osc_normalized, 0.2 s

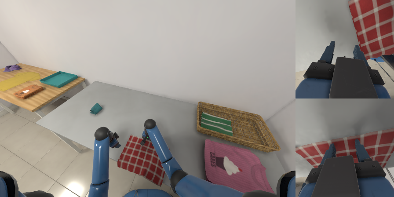R 462 -10 824, -6 2 -100, -35 -94 0, 60. L 437 230 877, 22 -8 -97, -76 -64 -12, 58. Base. Head 0 42. Camera 114 0 1600, 74 0 -67, 0 -100 0

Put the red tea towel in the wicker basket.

[-0.007, 0.005, -0.021, 0.014, 0.015, -0.001, -0.27, 0.000, 0.000, 0.000, 0.000, 0.000, 0.000, -0.24, 0.000, 0.000, 0.000, 0.000, 0.000]
